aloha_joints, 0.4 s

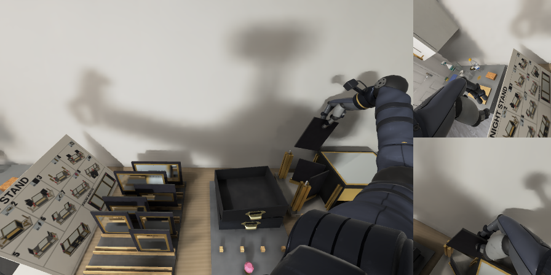R joints -30 69 82 56 69 -85 -11, 261 -821 314, 20 22 -96, 74 -67 0, 1, tips 15 38 125, 24 52 126, 6 55 125, -10 43 56, -22 42 51. L joints 101 25 -89 73 64 -76 56, 703 126 379, 5 2 -100, -99 -10 -6, 17, tips 15 -31 125, 24 -63 126, 6 -63 126, -10 -40 66, -22 -39 59. Torso joints 759. Base. Head -43 35. Camera 115 -60 688, 60 -56 -57, -68 -73 0
[1.762, 0.433, -1.545, 1.279, 1.123, -1.327, 0.985, 0.18, 0.015, -0.031, 0.125, 0.024, -0.063, 0.126, 0.006, -0.063, 0.126, -0.010, -0.040, 0.066, -0.022, -0.039, 0.059, -0.519, 1.212, 1.425, 0.981, 1.204, -1.486, -0.191, 0.01, 0.015, 0.038, 0.125, 0.024, 0.052, 0.126, 0.006, 0.055, 0.125, -0.010, 0.043, 0.056, -0.022, 0.042, 0.051, 0.759, 0.000, 0.000, 0.000, -0.751, 0.610]

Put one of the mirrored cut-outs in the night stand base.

[1.762, 0.434, -1.545, 1.280, 1.123, -1.327, 0.985, 0.18, 0.015, -0.031, 0.125, 0.024, -0.063, 0.126, 0.006, -0.064, 0.126, -0.010, -0.040, 0.066, -0.022, -0.039, 0.060, -0.500, 1.168, 1.375, 1.001, 1.202, -1.431, -0.185, 0.00, 0.017, 0.047, 0.122, 0.023, 0.046, 0.124, 0.006, 0.051, 0.123, -0.010, 0.042, 0.056, -0.022, 0.042, 0.051, 0.759, 0.000, 0.000, 0.000, -0.750, 0.610]
